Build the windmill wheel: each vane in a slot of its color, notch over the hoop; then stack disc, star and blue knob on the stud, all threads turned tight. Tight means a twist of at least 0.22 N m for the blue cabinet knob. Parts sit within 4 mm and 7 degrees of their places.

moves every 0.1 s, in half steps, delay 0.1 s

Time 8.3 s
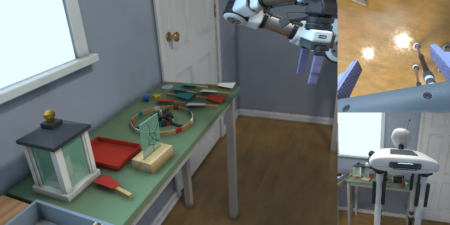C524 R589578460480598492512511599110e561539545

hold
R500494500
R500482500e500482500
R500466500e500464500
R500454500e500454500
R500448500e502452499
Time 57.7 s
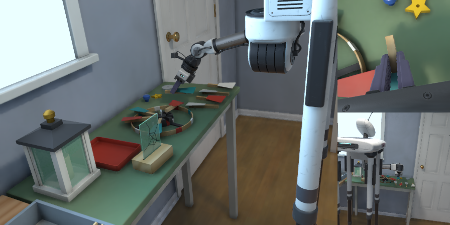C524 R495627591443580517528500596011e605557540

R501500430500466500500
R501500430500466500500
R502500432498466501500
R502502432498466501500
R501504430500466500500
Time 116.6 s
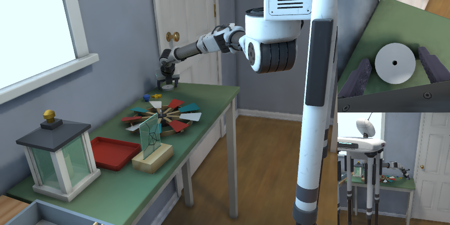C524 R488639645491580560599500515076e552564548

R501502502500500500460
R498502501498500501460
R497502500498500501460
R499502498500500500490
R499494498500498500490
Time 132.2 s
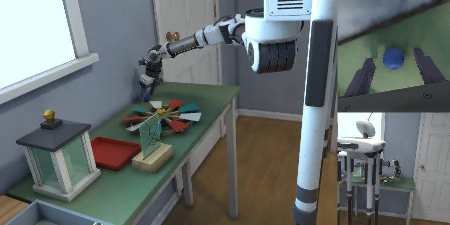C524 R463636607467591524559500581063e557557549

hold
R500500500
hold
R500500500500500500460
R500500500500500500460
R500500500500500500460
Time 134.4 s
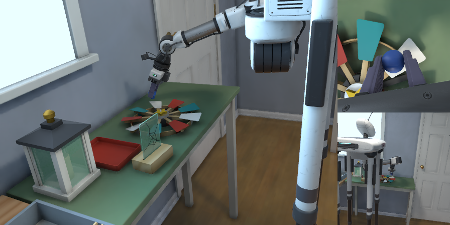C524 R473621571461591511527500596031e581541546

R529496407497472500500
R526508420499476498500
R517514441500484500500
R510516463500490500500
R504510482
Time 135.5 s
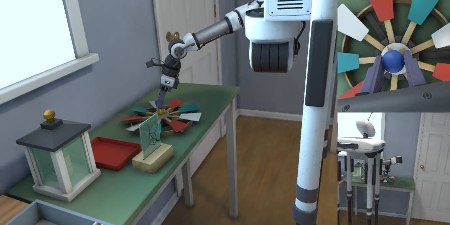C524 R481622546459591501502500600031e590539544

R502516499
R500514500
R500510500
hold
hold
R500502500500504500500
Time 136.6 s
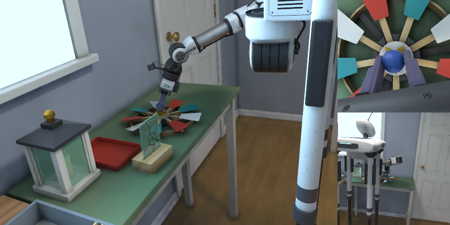C524 R481625546460591506514500599031e589539544

R501502502500532500500
R501502502500528500500
R501502502500520500500
R501502502500514500500
hold
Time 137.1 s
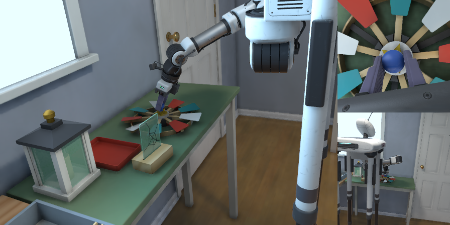C524 R481625546462591516539500592031e587538544

hold
hold
R500502500500502500519
hold
hold
hold
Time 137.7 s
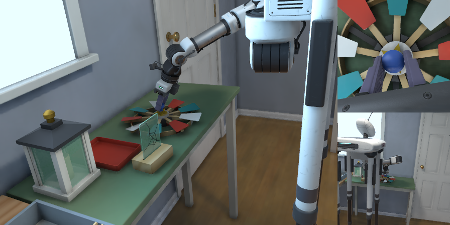C524 R481625546463591518543500590035e587538545

hold
R500500500
R500500500499498498500
R500500500496496495500
R500500500496494491500
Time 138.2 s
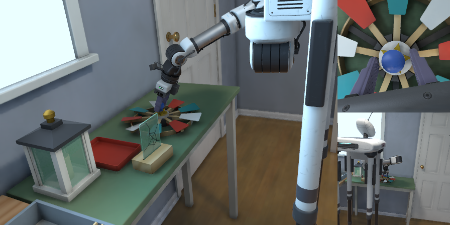C524 R481625546464592517542500591050e587538545

R500500500494490485500
R502502499493486480500
R502500499491484477500
R503500500491484474500
R501498502493484473500
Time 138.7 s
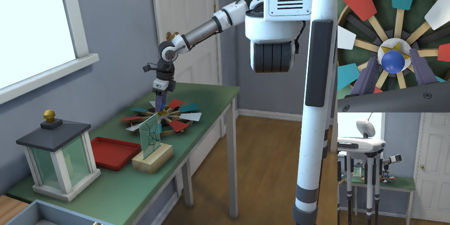C524 R482625546478597507531500595050e580536545

R500500500494484475500
R502500499495486479500
R503498500496488484500
R501498502498492487500
R501500502499496491500
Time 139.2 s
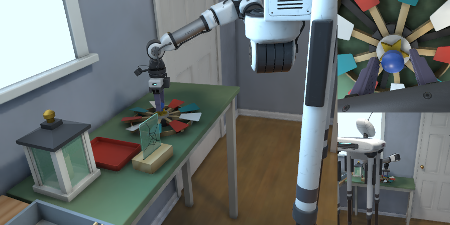C524 R482625546498600500519500598050e569535546

hold
hold
hold
R500500500501474502496
R500500500501444502500
R500500500500420500500
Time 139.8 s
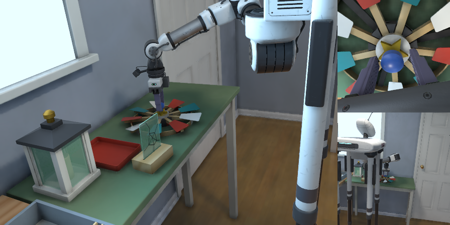C524 R482625546500600500510500599050e567536546

R500500500500402500500
R500500500498396501500
R500500500498394501500
R498500501500394503500
R499500498501394502500
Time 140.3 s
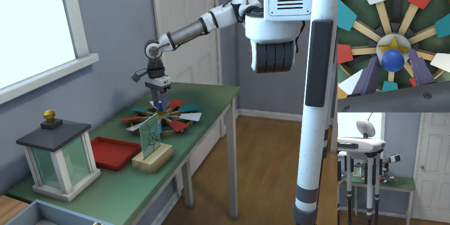C524 R482625546500600499430501571046e568539547

R502500499500394500500
R500500500500394500500
R498500501498394501500
R500500500498394501500
R500500500498394501500
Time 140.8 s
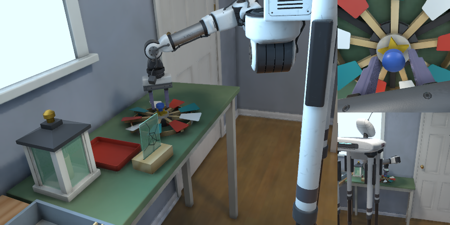C524 R482625546500600499402500480046e569543548

R500500500501394502500
R500500500501394502500
R502500499500398500500
R500500500500412500500
R500500500498432501500
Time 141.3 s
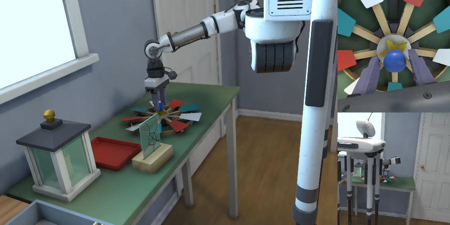C524 R482625546501600499463500407046e570546548

R500500500498462501500
hold
hold
R500500500502500499460
R500500500500500500460
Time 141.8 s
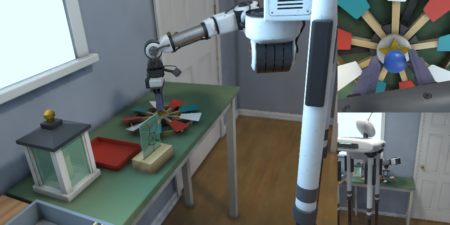C524 R482625546500600499494499400046e570546548

R499500498500500500460
R500500500
hold
R501500502500500500467
R501500502500506500500
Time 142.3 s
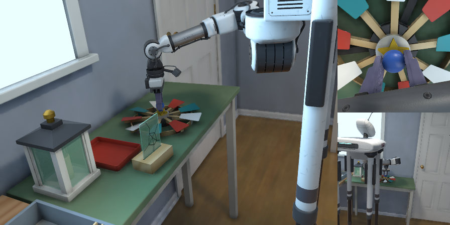C524 R482625546501600499495499400031e570546548

R501500502500532500500
R501500502502560499500
R501500502500586497500
R501500502500604497500
R501500502500610497500
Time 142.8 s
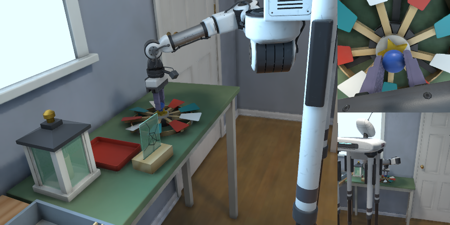C524 R482625546500600499455499411031e570545548

R501500502499612496500
R501502502499612496500
R501502502501610494500
R501500502501610494500
R501500502501612494500
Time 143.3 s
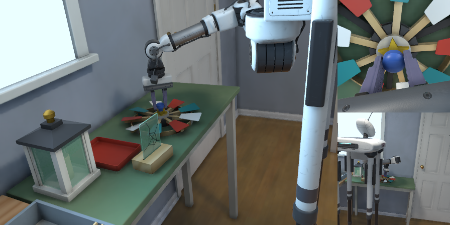C524 R482625546499600499400499492031e570542548

R501500502498612494500
R501500502498612494500
R501502502498612494500
R501502502497612492500
R501500502495612494500
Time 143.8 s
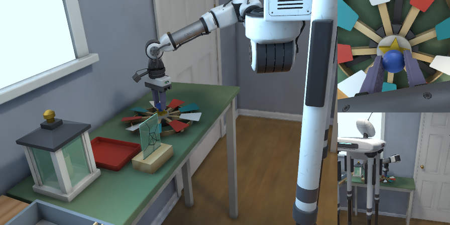C524 R482625546498600500443499582031e569538547

R501500502496612495500
R501500502496612495500
R500500500496610495500
R500500500498610497500
R501500502499612498500
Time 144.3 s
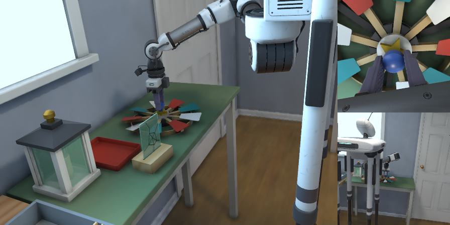C524 R482625546500600500551500586031e566532545

R501500502499612498500
R501500502498610497500e497498500
R500500500498610497500e504514505
R501500502499612498500
R501502502500610497500e493492497
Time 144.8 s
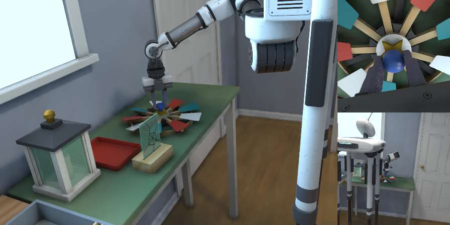C524 R482625546499600499599501510031e565531545

R500502500499610496500e500508503
R500500500499610496500
R502500499499608496500
R503500500496596495500
R503500500496578495500e490492497
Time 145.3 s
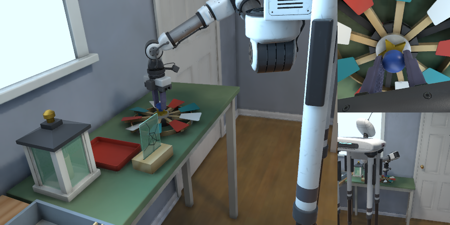C524 R482625546499600500560501420031e565528545

R500500500496544495500
R500500500498516497500
hold
hold
R500500500496498498515
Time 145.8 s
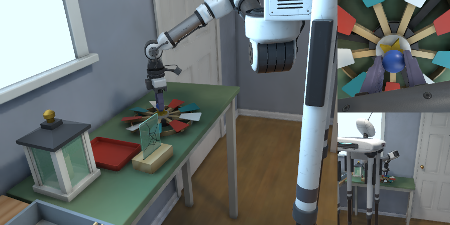C524 R482625546500600501526501404031e563527544

hold
hold
hold
R502502499499496498500
R502502499500470500500
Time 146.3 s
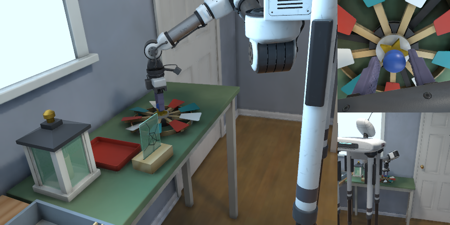C524 R482625546500600499527499404046e563527544

R502500499500440500500
R500500500500414500500
R500500500500398500500
R500500500500390500500
R500500500500390500500
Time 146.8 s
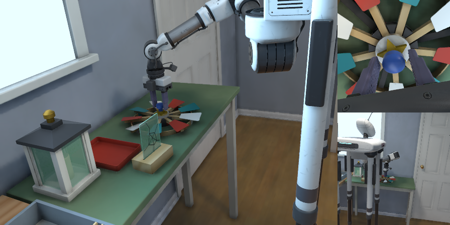C524 R482625546501600500583499444046e564530545

R498500501501390502500
R500500500500390500500
R500500500502390499500
R500500500501390502500
R500500500500388500500
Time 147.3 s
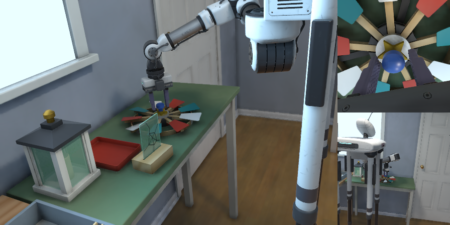C524 R482625546501600502590498543046e566535546

R500500503500388500500
R498500501500390500500
R500500500500390500500
R500500500500390500500
R500500500501390502500
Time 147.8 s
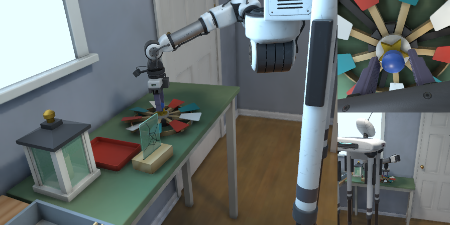C524 R482625546500600502508498600046e568538547

R499500498501390502500
R499500498500390500500
R500500500500388500500
R500500500500388500500
R500500500500390500500
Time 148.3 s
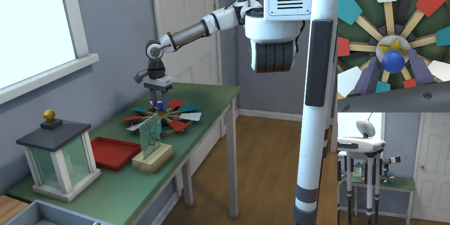C524 R482625546498600501418498557046e570542548

R500500500500390500500
R500500500500390500500
R500500500503390500500
R500500500503390500500
R500500497500388500500
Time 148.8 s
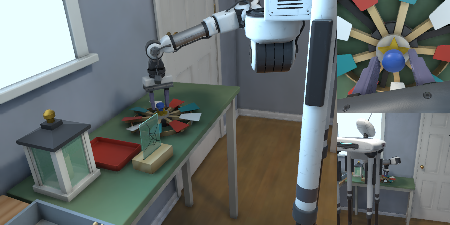C524 R482625546498600500409498459046e571545548

R500500500500388500500
R500500500500392500500
R500500500502406499500
R500500500502426499500
R500500500500456500500
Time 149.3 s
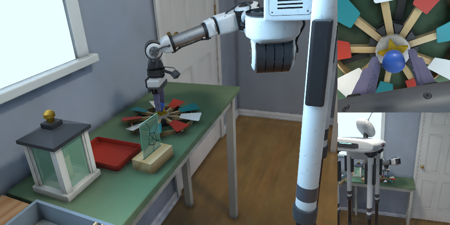C524 R482625546500600499481499402046e571547548

hold
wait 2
R500500500500500500460
R500500500500500500460
R500500500500500500460
hold
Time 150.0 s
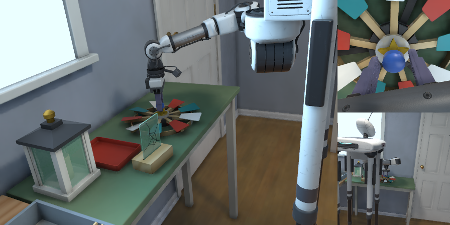C524 R482625546500600499494499400046e571547548

R500500500500500500461
hold
R500500500500518500500
R500500500500546500500
R500500500499574498500
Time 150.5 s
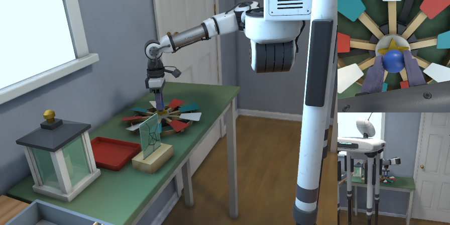C524 R482625546500600499484499401031e571547548

R500500500499594498500
R500500500499606498500
R500500500499610498500
R500500500498612497500
R500500500498612497500e497496500
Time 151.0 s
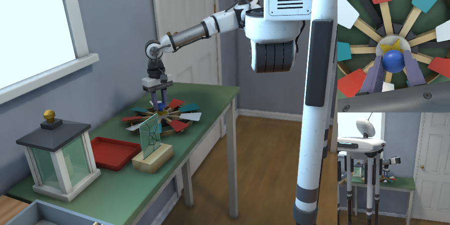C524 R482625546499600500411499454031e570545548

R500500500498610497500
R500500500499610496500
R500500500499610496500
R500500500499610496500
R500500500498612497500
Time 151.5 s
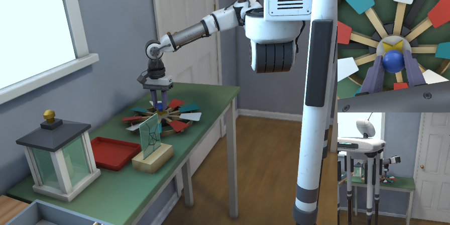C524 R482625546498600500415499553031e570542548

R500500500496612495500
R500500500496610495500
R500500500496610498500
R500500500496610498500
R500500500496612498500e497496500
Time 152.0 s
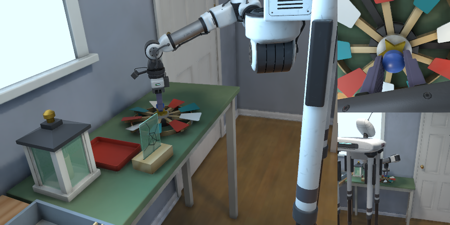C524 R482625546500600501502499600031e568538547

R500500500497612500500
R500500500497610500500
R500500500497610500500
R500500500497610500500
R500500500499612498500
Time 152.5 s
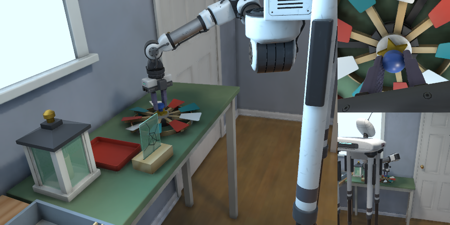C524 R482625546500600500587500549031e567535546

R500500500499612498500
R500500500499610498500
R500500500499610498500
R500500500498610497500e501508502
R500500500498610497500
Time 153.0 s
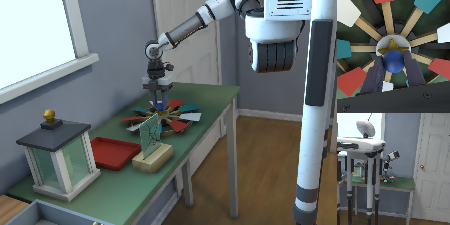C524 R482626546499600500586501449031e564529545

R500500500498602497500e497498500
R500500500498588497500
R500500500496560498500
R500500500496528498500
hold
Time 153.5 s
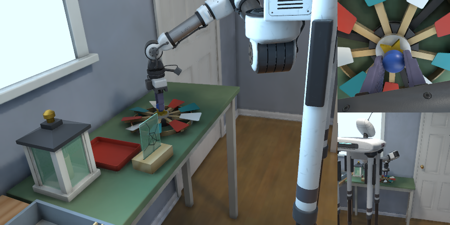C524 R482626546499600501528501404031e564528544

hold
R500500500497498500515
hold
hold
R502500499497500500500
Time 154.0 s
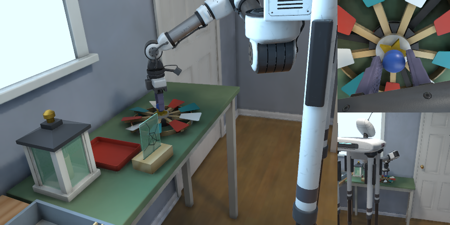C524 R482626546500600500527500404045e564528544

R502500499499496498500
R500500500500470500500
R500502500500440500500
R500500500500414500500
R500500500500398500500
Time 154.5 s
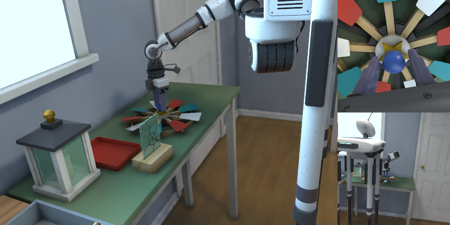C524 R482626546500600500555499416046e564529545

R502500499500390500500
R500500500500388500500
R500500500500390500500
R500500500500390500500
R500500500501390502500
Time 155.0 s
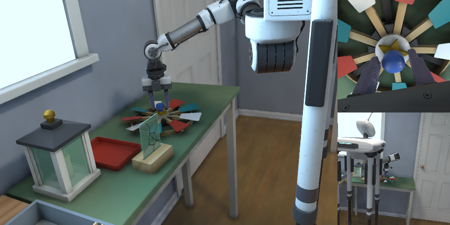C524 R482626546501600500600499503046e566534546

R500500500501390502500
R500500500500388500500
R498500501500388500500
R498500501500390500500
R500500500501390502500
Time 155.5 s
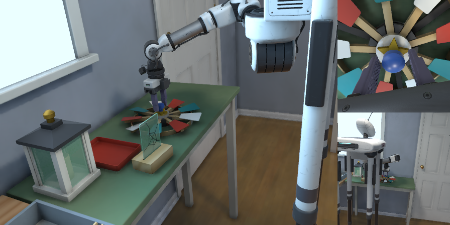C524 R482626546500600501548499588046e568538547

R500500500501390502500
R500500500500390500500
R500500500500390500500
R500500500500390500500
R500500500500390500500
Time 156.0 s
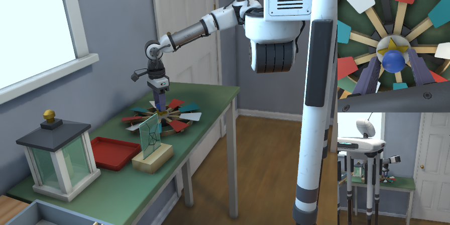C524 R482626546499600501449498586046e569541548

R500500500501388502500
R500502500501388502500
R499500498500390500500
R499500498500390500500
R500500500500390500500
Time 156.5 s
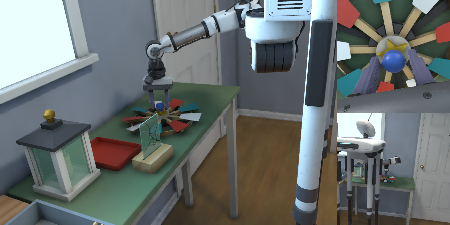C524 R482626546498600500400498499046e571544548

R500500500502390499500
R500500500501390502500
R500500500501388502500
R500500500500392500500
R500500500502406499500
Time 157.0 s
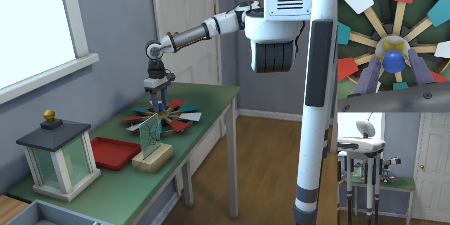C524 R482626546499600499450499413046e571547548

R500500500500424500500
R500500500500456500500
hold
R500500500500498500500
hold
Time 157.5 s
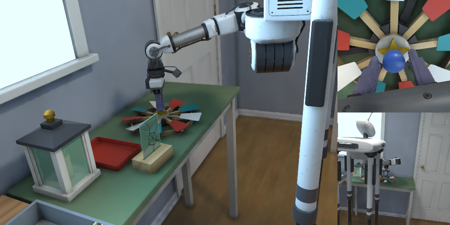C524 R482626546500600499494499400046e571548548

hold
R500500500500500500460
R500500500500500500460
R500500500500500500460
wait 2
R500500500500500500464
hold
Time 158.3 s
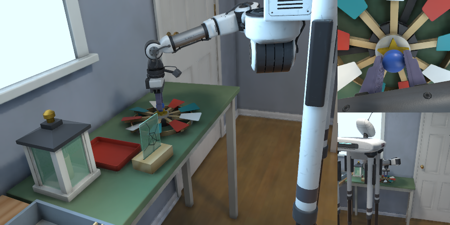C524 R482626546499600499494499400031e571548548

hold
R500500500500506500500
R500500500500530500500
R500502500500560497500
R500502500500586497500
R500502500499602498500
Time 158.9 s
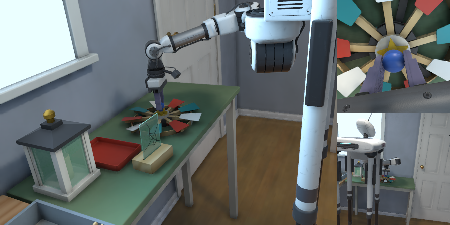C524 R482626546499600499471499404031e571547548

R500502500499608498500
R500502500498610497500
R502502499498612497500
R500502500498612497500e497494500
R500502500498610497500
